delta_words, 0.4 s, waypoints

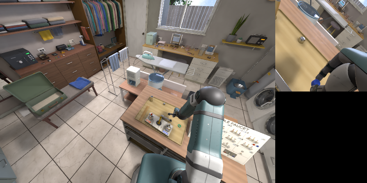R 368 838 480, -4 100 2, 39 -1 92, 4, tips 15 33 124, 16 60 125, 6 44 64. Base. Camera 941, 0 71 70, 100 0 0

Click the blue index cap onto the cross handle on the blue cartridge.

R left 51 up 34 near 73 tipnear 1 ccw 3 close 4t501511497i501489496m500501498 B500500500
